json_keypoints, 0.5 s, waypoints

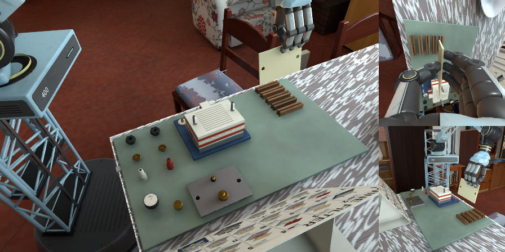R 886 160 256, 13 -28 -95, 39 -87 31, 0, tips 0 -12 175, 30 9 178, 0 9 178, -30 9 177. Base. Camera 630 -607 709, -9 68 -73, 100 3 -9
{"arm": {"points": [869.4, 194.0, 369.7, 881.7, 168.7, 252.6, 889.5, 151.4, 258.9], "thumb": [0.0, -12.5, 174.9], "index": [30.3, 9.2, 177.7], "middle": [0.0, 9.2, 177.7], "ring": [-30.3, 9.3, 177.5]}, "base": [0.0, 0.0, 0.000]}

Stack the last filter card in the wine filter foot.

{"arm": {"points": [722.5, 193.0, 300.8, 759.8, 110.3, 221.6, 764.7, 99.5, 237.8], "thumb": [0.0, 4.5, 166.3], "index": [30.3, 0.0, 173.8], "middle": [0.0, 0.9, 173.6], "ring": [-30.3, 0.7, 173.5]}}
